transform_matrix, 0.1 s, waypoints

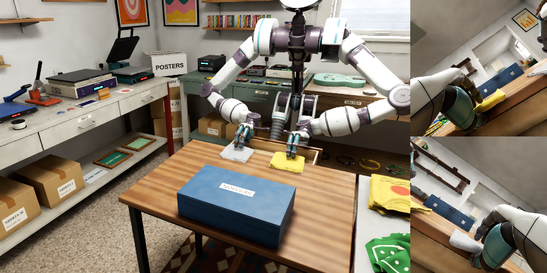R 628 -129 817, 79 -1 -61, 61 -1 79, 32, tips 21 27 153, 30 78 155, 6 80 155. L 623 118 816, 79 0 -62, -62 1 -79, 24, tips 22 -35 153, 30 -80 155, 6 -79 155. Base. Camera 1824 294 1456, -80 -42 -42, -45 89 -2
right matrix: 0.013 0.614 0.789 0.628 1.000 -0.011 -0.008 -0.129 0.004 0.789 -0.614 0.817; gripper: 0.032; thumb: 0.021 0.027 0.153; index: 0.030 0.078 0.155; middle: 0.006 0.080 0.155
left matrix: -0.003 -0.617 0.787 0.623 -1.000 0.009 0.004 0.118 -0.010 -0.787 -0.617 0.816; gripper: 0.024; thumb: 0.022 -0.035 0.153; index: 0.030 -0.080 0.155; middle: 0.006 -0.079 0.155
base: 0.000 0.000 0.000

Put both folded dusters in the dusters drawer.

right matrix: 0.013 0.621 0.783 0.626 1.000 -0.011 -0.008 -0.129 0.004 0.783 -0.621 0.817; gripper: 0.026; thumb: 0.022 0.027 0.153; index: 0.030 0.071 0.155; middle: 0.006 0.074 0.155
left matrix: -0.003 -0.624 0.781 0.621 -1.000 0.003 -0.001 0.119 -0.001 -0.781 -0.624 0.814; gripper: 0.015; thumb: 0.022 -0.040 0.153; index: 0.030 -0.075 0.155; middle: 0.006 -0.073 0.155
